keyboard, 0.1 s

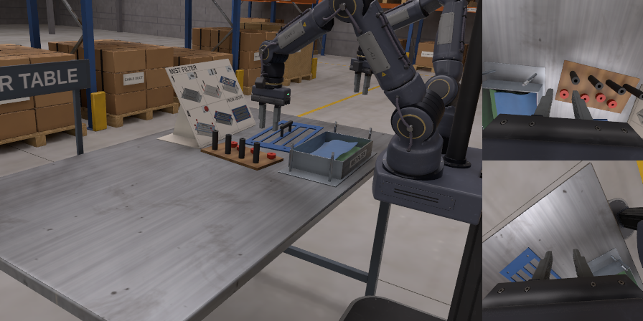R 487 304 1778, 0 100 0, 48 0 -88, 38. L 103 355 1361, 0 100 0, -85 0 53, 35. Base. Camera 491, 2 33 94, 100 -5 0

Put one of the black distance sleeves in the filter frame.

R> d5 r1 w10 e1 L> a6 f1
